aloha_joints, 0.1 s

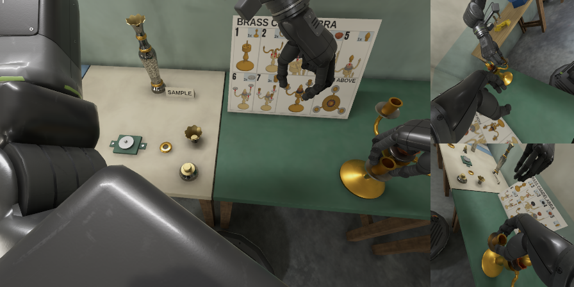R joints 106 54 -107 116 104 -45 -15, 412 -125 214, 0 0 -100, 33 94 0, 20, tips 15 30 124, 24 65 125, 6 64 125, -10 40 60, -21 40 54. L joints 123 43 -117 104 136 -51 -45, 425 99 292, 0 0 -100, -4 100 0, 36, tips 15 -21 124, 24 -73 126, 6 -72 125, -10 -40 66, -22 -39 59. Torso joints 291. Base. Head 35 57. Camera 69 40 606, 41 32 -85, 58 -82 -2
[2.154, 0.755, -2.048, 1.814, 2.378, -0.892, -0.790, 0.37, 0.015, -0.021, 0.124, 0.024, -0.073, 0.126, 0.006, -0.072, 0.125, -0.010, -0.040, 0.066, -0.022, -0.039, 0.059, 1.852, 0.947, -1.867, 2.022, 1.815, -0.790, -0.264, 0.21, 0.015, 0.030, 0.124, 0.024, 0.065, 0.125, 0.006, 0.064, 0.125, -0.010, 0.040, 0.060, -0.021, 0.040, 0.054, 0.291, 0.000, 0.000, 0.000, 0.616, 0.988]

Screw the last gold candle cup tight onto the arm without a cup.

[2.155, 0.754, -2.048, 1.813, 2.378, -0.893, -0.790, 0.38, 0.015, -0.022, 0.124, 0.024, -0.073, 0.126, 0.006, -0.072, 0.125, -0.010, -0.040, 0.066, -0.022, -0.039, 0.059, 1.928, 0.952, -1.946, 2.156, 1.425, -0.761, 0.393, 0.05, 0.016, 0.039, 0.122, 0.023, 0.060, 0.124, 0.006, 0.057, 0.123, -0.010, 0.041, 0.057, -0.021, 0.041, 0.052, 0.291, 0.000, 0.000, 0.000, 0.616, 0.988]
